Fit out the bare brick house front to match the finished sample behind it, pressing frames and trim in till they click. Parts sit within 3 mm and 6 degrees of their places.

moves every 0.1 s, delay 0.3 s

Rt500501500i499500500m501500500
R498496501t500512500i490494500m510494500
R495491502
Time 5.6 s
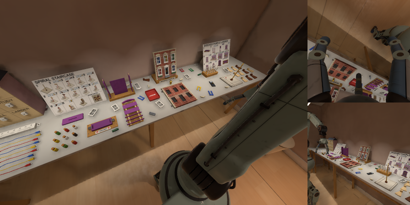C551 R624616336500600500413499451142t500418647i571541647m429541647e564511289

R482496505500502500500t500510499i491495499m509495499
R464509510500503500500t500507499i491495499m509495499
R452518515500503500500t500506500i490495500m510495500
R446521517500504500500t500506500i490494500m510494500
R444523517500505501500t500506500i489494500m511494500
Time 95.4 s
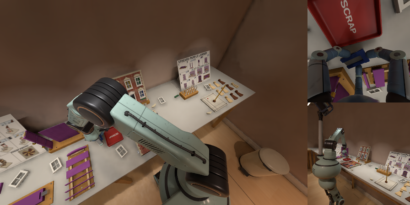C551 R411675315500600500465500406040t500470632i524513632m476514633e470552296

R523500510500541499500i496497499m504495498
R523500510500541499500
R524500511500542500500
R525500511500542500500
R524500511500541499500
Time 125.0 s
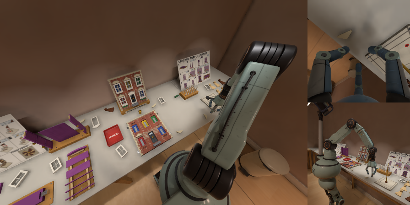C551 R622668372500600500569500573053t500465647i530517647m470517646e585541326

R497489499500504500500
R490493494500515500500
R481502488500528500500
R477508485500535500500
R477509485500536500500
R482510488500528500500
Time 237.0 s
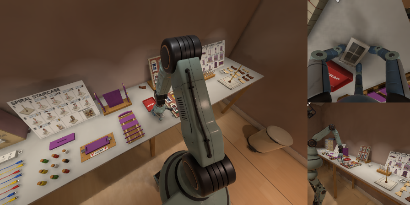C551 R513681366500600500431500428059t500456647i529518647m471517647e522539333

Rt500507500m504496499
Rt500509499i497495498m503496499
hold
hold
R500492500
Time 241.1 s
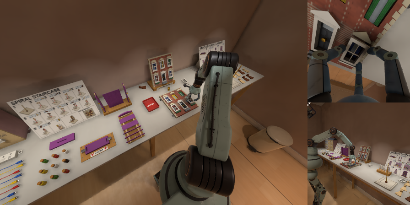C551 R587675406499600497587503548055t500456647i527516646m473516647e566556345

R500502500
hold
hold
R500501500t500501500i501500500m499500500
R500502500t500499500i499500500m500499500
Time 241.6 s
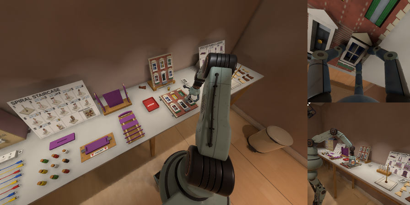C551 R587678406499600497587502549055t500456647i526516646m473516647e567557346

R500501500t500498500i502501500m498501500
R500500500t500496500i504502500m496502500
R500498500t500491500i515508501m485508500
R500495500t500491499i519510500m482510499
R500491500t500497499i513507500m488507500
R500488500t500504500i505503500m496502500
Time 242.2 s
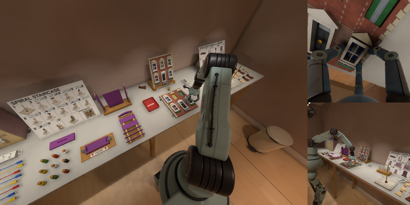C551 R587678406499600497587502549058t500453647i527517646m472517647e567557346

R500487500t500505500
R500490500i499499500
R500495500
R500498500
hold
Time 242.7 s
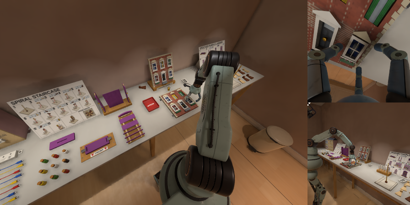C551 R587673406499600497587502549084t500450647i543525647m457525647e566554344

hold
R500494500t500505500i496498500m504498500
R500488500502500499500
R500486499t500505500i496498500m504498500
R500487499502500499500t500505500i496497500m504497500
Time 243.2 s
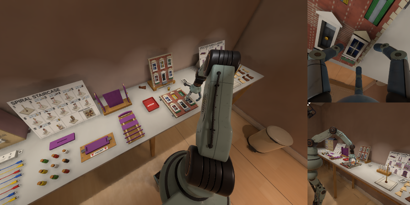C551 R587671406499600497587503548082t500451647i542524646m458524647e566553344

R500492500t500505500i496497500m504497500
Rt500505500i496497500m504497500
Rt500505500i496498500m505498500
Rt500505500i496498500m505498500
Rt500505500i495498500m505498500
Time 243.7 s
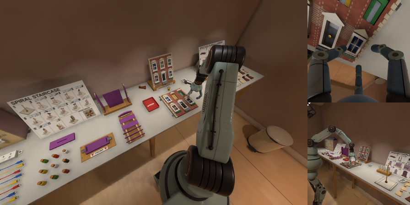C551 R587665406500600500587500548067t500459647i537521647m464521647e565548341

Rt500506500i496498500m505497500
Rt500506500i496498500m505497500
Rt500505500i496497500m505497500 B501497500
Rt500506500i496497500m505497500 B501495500
Rt500505500i496497500m505497500 B501492500
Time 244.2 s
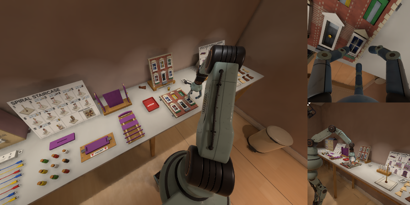C551 R587665406500600500587500548052t500467647i531518647m471517647e565548341

Rt500505500i496498500m505497500 B502490500
Rt500505500i496498500m505497500 B502488500
R500500501t500505500i496498500m505497500 B502486500
Rt500505500i496498500m505497500 B503484500
Rt500505500i496498500m505497500 B503482500
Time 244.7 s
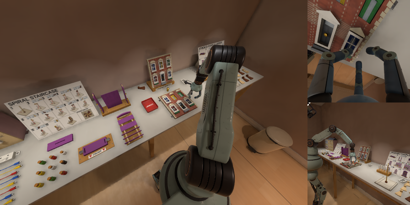C551 R587665406500600500587500548037t500475647i525514647m478513647e564548341

Rt500505500i496498500m505497500 B503481500
Rt500505500i496498500m505497500 B504479500
Rt500505500i496498500m505497500 B505476500
Rt500505500i496497500m505497500 B505474500
Rt500505500i496497500m505497500 B504473500
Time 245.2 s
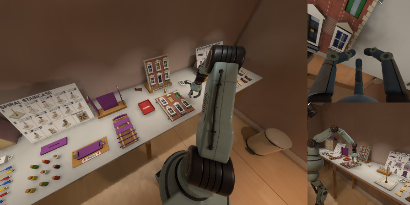C551 R587665406500600500587500548022t500483647i519511647m485509647e564548340

Ri495497500 B504472500
Ri495498500 B505470500
Ri495498500 B506469500
Rt500501499i499500499m501499499 B506468500
Ri497498500 B506466500
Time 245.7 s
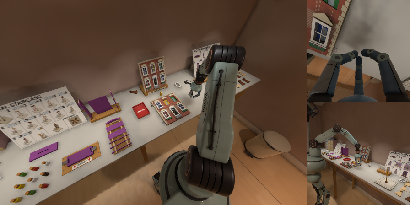C551 R587665406500600500587500548008t500490647i514507647m491505647e564548340

B506465501
Rm499500500 B506464501
Rt500500501 B506463500
R500500500 B507462500
B507462500
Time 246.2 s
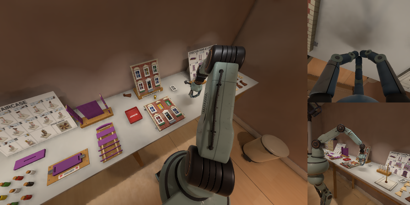C551 R587665406500600500587500548003t500491646i509505647m492504646e563548340

B507461500
B507461500
B507460500
B507460500
B507460500
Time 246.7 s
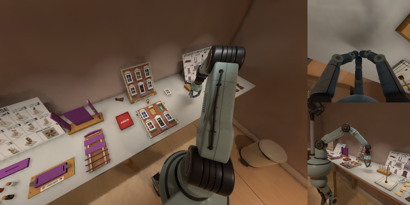C551 R587665406500600500587500548003t500491647i508505647m492505646e563548340

B507461500
B507461500
B507460500
B507460500
B506461500
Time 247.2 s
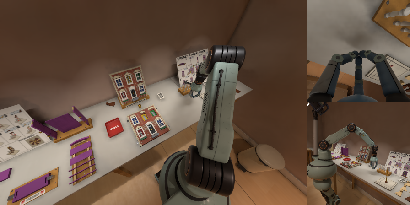C551 R587665406500600500587500548003t500491647i508505647m492505646e563548340

B506463500
B507464500
B507464500
B506465501
B506466501
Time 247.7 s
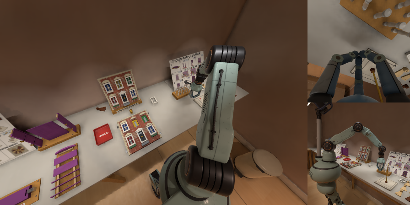C551 R587665406500600500587500548003t500491647i508505647m492505646e563548340

B506467500
B505469500
B505470500
B505471500
B505473500
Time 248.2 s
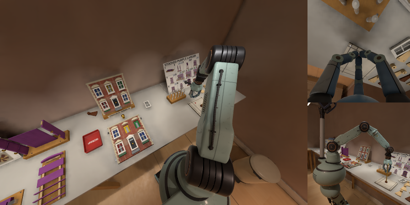C551 R587665406500600500587500548003t500491647i508505647m492505646e564548340

B504474500
B504476500
B504478500
B504481500
B503482500
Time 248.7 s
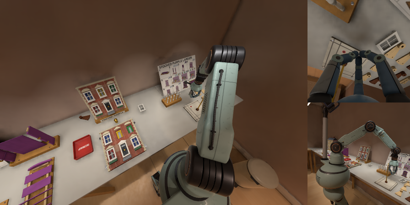C551 R587665406500600500587500548003t500491647i508505647m492505646e564548340

B502484500
B502486500
B502488500
B502490500
B502493500
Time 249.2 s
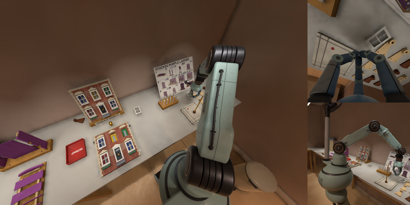C551 R587665406500600500587500548003t500491647i508505647m492505646e564548340

B501495500
B500497500
hold
hold
hold
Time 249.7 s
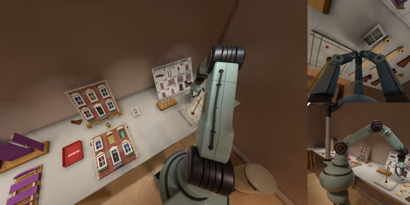C551 R587665406500600500587500548003t500491647i508505647m492505646e565548341

hold
hold
R499497503500495500500
R497495508500489500500
R495498516500478500500
R493503523500468500500
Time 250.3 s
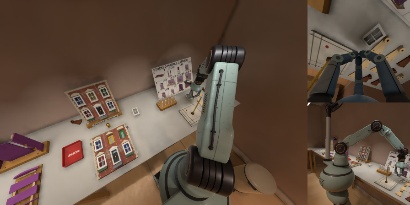C551 R587665406500600500587500548003t500491647i508505647m492505646e565548341

R492506526500464500500
R492507525500466500500
R494508517500475500500
R496509509500487500500
R499506503501495500500
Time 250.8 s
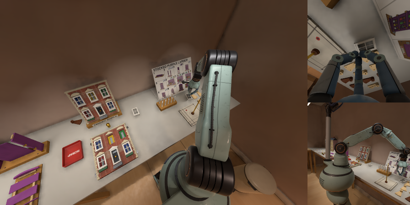C551 R584665415500600500557500582003t500491647i508505647m491505646e564555345

R500502501
R500500500500500500500
hold
hold
R501504499
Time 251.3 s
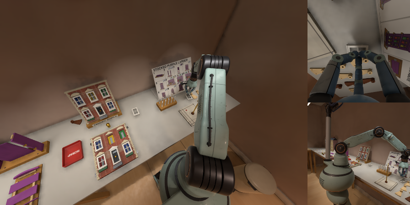C551 R582668420500600500534500594003t500491647i508505647m491505646e563561348

R501508499
R501512499500499500500
R500513499
R500512498
R500511499
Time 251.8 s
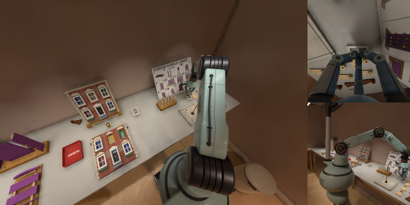C551 R582670420500600500534500594003t500491647i508505647m491505646e563562349

R501511499
R500511500
R500509500
R500506500
R499504499t500499500
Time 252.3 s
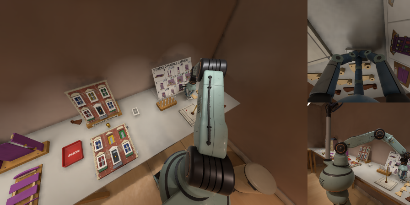C551 R582677419500600500534500594003t500491647i508505647m491505646e564565350

R497504499
R493504497
R490504496
R487503494
R486502495
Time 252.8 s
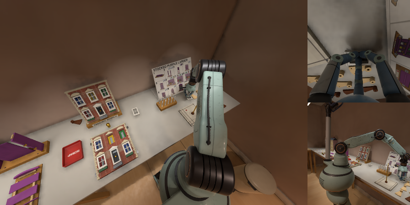C551 R582679419500600500534500594002t500491646i508505646m491505647e564566351

R486501495
R489501495
R492501497
R495501498m500500501
R497500499
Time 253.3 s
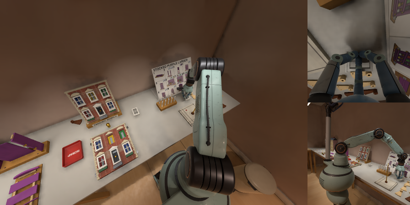C551 R575680417500600500534500594003t500490647i508505647m492505646e560563350

R499498500
R500494500
R500490500
R500492500
Rm500500499
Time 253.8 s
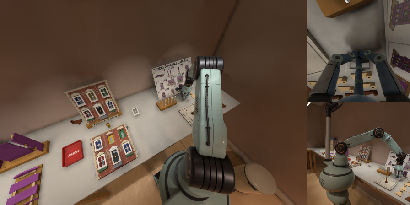C551 R573679416500600500534500594004t500490647i508505647m491505647e559562350

hold
R500500500
R500499500t500494500i505503500m495503500
R500495500t500482500i515509500m485509500
R500491500t500472500i525514500m475514500
R500488500t500467500i531518500m469518500
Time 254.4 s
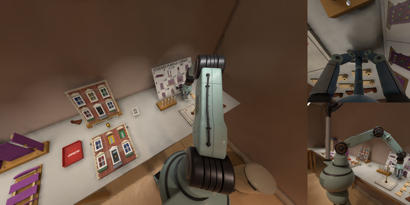C551 R573676416500600500534500594003t500490647i508505647m492505646e559560349

R501489500t500475500
R501494500
R500498501
hold
hold
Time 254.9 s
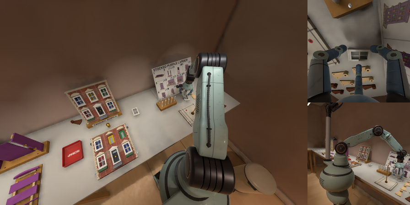C551 R573672416500600500534500594073t500454647i538522647m462522647e558557348

R502507501
R504514502
R505519503501501500500
R504521503
R502516501
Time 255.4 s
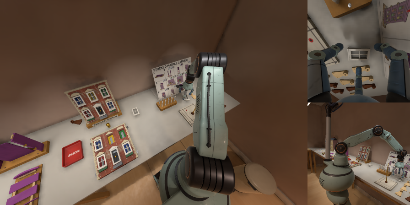C551 R573672416500600500534500594085t500449647i543525647m457525646e559558348

R500509500500500500500
R500505499
R500502500
hold
hold
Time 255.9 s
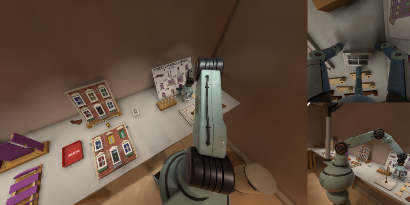C551 R575681417500600500534500594085t500449647i543525647m457525646e560564350

Rt500511500i491495500m506496501
Rt500519499i485491500m506496500
Ri486492500m505497500
Rt500509500
Rt500503500i495497500m502499500
Rt500503500i494497499m503498500
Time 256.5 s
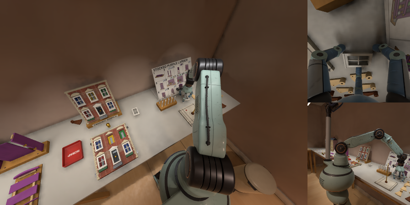C551 R575681417500600500534500594071t500459647i537521647m460523647e560565351

Rt500504500i493497499m505498500
Ri492497499m507497500
Ri494498498m508496499
Rt500502499i495500499m510495499
Rt500501498i497501498m511494498
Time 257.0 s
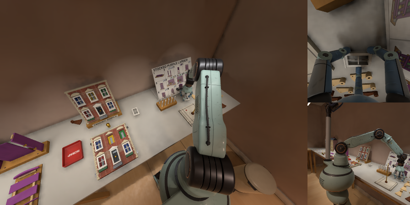C551 R575681417500600500534500594056t500468647i527515647m461522647e560565351

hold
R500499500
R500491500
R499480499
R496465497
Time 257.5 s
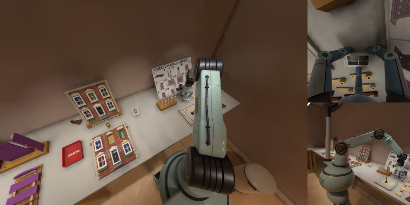C551 R575681417500600500534500594055t500468646i527514646m462522647e560565351

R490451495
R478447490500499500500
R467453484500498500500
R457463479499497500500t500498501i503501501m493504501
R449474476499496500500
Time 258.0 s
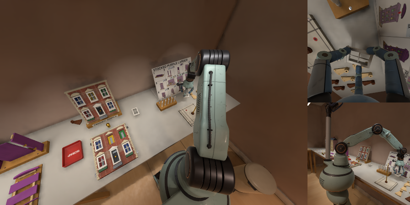C551 R571664415500600501534499594049t500469645i525515645m467519646e558554346

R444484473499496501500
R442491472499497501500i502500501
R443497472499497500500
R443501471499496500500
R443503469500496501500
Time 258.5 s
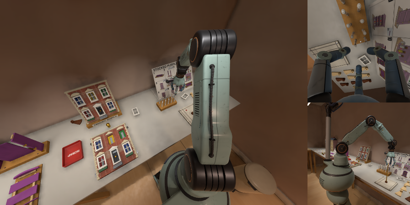C551 R545648403500600501528499596055t500468646i527516646m463522647e545535333

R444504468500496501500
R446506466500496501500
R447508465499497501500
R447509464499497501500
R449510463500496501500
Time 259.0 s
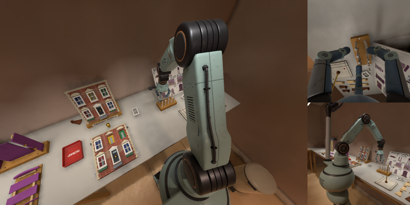C551 R514649386500600501521499598056t500468646i528516647m463522647e530528324

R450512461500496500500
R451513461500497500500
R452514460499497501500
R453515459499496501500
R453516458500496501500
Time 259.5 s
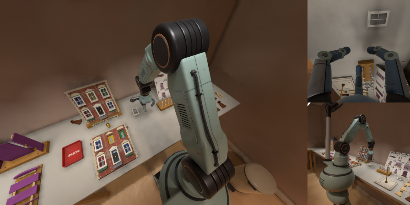C551 R486654365501600502515498599056t500468646i528516647m463522647e516526316

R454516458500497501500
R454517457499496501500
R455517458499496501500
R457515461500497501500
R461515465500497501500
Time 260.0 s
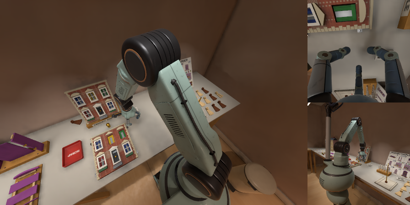C551 R460663342501600502508498600056t500468646i528516647m463522647e501529309

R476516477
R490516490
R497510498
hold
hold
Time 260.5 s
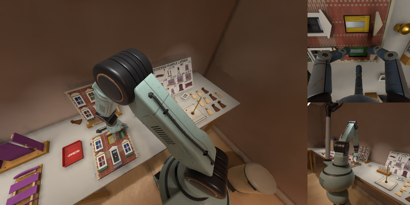C551 R441672325500600502503498600056t500468646i528516647m463522647e486536302

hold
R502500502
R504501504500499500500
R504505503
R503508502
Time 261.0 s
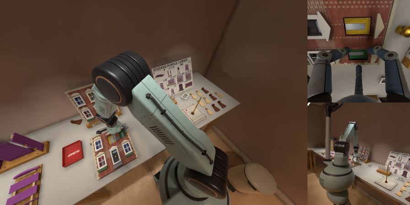C551 R441673325500600502503498600056t500468646i528516647m463522647e484538303

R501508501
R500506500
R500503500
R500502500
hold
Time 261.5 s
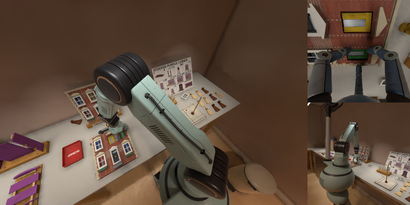C551 R442676326500600502503498600056t500468646i528516647m463522647e484540304

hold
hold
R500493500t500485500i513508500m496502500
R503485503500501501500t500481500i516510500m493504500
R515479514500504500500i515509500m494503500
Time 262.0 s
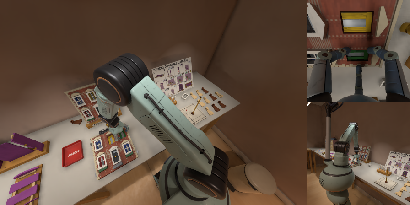C551 R442677326500600502502498600056t500468646i528516647m463522647e483540304

R528478527500507500500t500493500i508504500
R536480536500510500500
R541483540500512500500
R541485540500512500500
R541486540500512499500
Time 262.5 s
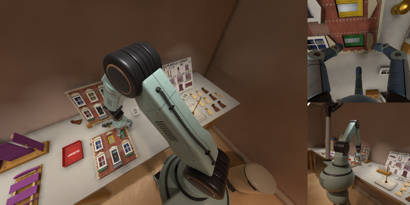C551 R451668334499600502510498599085t500449646i543525647m457525647e491534305

R542486541500512499500
R543485542500512499500
R543486541500512499500
R543487540500511500500
R544488539500511500500
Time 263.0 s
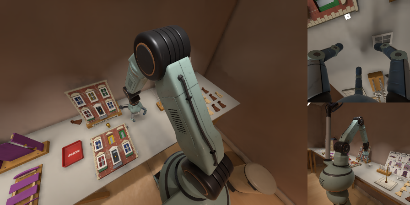C551 R474659357499600501533499594085t500449647i544525647m456525647e507529313

R546488539500512499500
R546490537500513499500
R547491537500513499500
R548493536500512499500
R550494535500512499500
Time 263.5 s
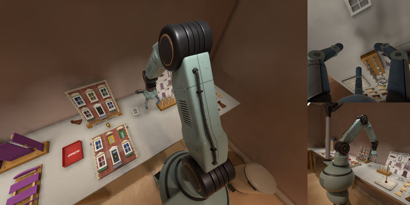C551 R498653378499600501553500585085t500449647i544525647m456525647e520528320

R549495533500512499500
R550496532500512499500
R551498530500512499500
R553500530501512499500
R552502528501512500500
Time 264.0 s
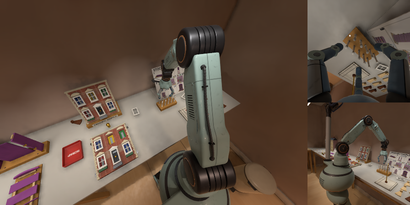C551 R528649399499600500573501568085t500449647i544525647m456525647e535533331

R551504527500512500500
R549508526500511499500
R547513525500510499500
R542519522501510499500
R537526520501509499500
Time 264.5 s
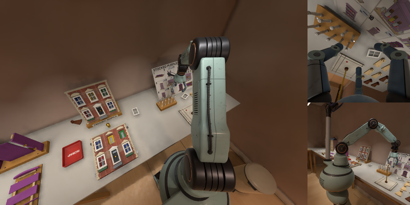C551 R554650413499600499586501551085t500449647i544525647m456525647e547541338

R527533515501506500500
R517537510501504500500
R509530505
R502521502
R499510500
